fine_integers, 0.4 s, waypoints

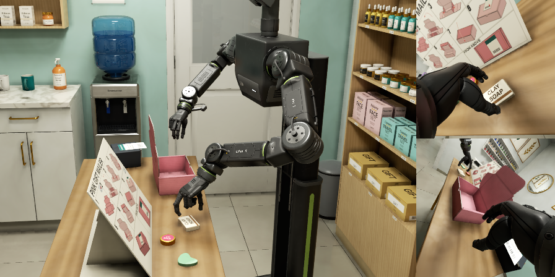R 307 -301 123, 17 20 -97, 63 73 26, 49, tips 13 8 105, 20 70 105, 6 70 105, -8 33 56, -18 33 50. L 419 239 57, 0 0 -100, -99 -11 0, 63, tips 12 -1 105, 20 -76 106, 6 -77 106, -8 -34 55, -18 -32 50. Base. Camera 802 1561 768, -30 -90 -32, -95 31 1
30715,-30149,12327,10554,28420,3825,4925,1308,815,10479,2008,6993,10525,552,7008,10518,-792,3342,5564,-1780,3267,5036,41900,23876,5714,23399,-20908,15,6333,1239,-55,10481,1985,-7618,10566,550,-7677,10559,-811,-3404,5545,-1762,-3234,5003,0,0,0

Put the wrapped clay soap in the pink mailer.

30702,-30151,12326,10554,28419,3831,4907,1295,839,10478,2003,6981,10524,548,7019,10521,-795,3335,5559,-1746,3271,5001,41778,23680,1746,23401,-20925,26,5269,1241,-490,10478,1980,-6878,10543,531,-6953,10536,-815,-3395,5536,-1743,-3236,5016,4,-1,-1
